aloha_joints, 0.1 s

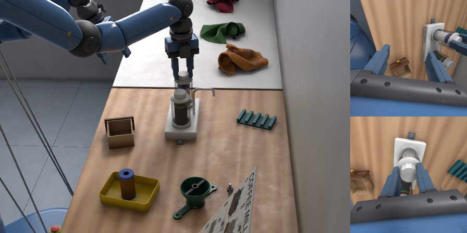R joints -28 39 57 0 -96 113, 589 61 947, 0 1 -100, 100 10 0, 34. L joints -14 -17 136 0 -94 -103, 390 138 992, 41 -10 -91, 80 -44 41, 75. Torso joints 768. Base. Camera 386 -1449 1831, 9 82 -57, 99 -14 -4
[-0.249, -0.299, 2.370, -0.001, -1.637, -1.797, 0.80, -0.495, 0.682, 0.994, 0.008, -1.670, 1.968, 0.37, 0.768, 0.000, 0.000, 0.000]

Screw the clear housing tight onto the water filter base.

[-0.253, -0.300, 2.372, -0.003, -1.637, -1.794, 0.80, -0.491, 0.677, 1.005, 0.009, -1.676, 2.007, 0.70, 0.768, 0.000, 0.000, 0.000]
